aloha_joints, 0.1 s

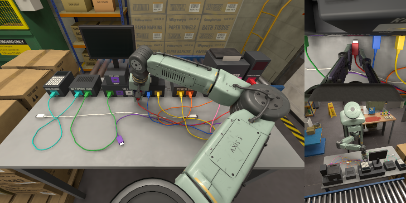R joints 54 100 -81 115 93 -80 64, 720 71 48, 26 14 -96, 0 -99 -14, 16. Torso joints 613. Base. Head 0 45. Camera 237 0 496, 71 0 -71, 0 -100 0
[0.943, 1.742, -1.407, 2.015, 1.627, -1.398, 1.120, 0.14, 0.613, 0.000, 0.000, 0.000, 0.000, 0.785]

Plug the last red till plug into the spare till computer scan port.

[0.930, 1.740, -1.410, 1.991, 1.623, -1.400, 1.108, 0.00, 0.613, 0.000, 0.000, 0.000, 0.001, 0.785]
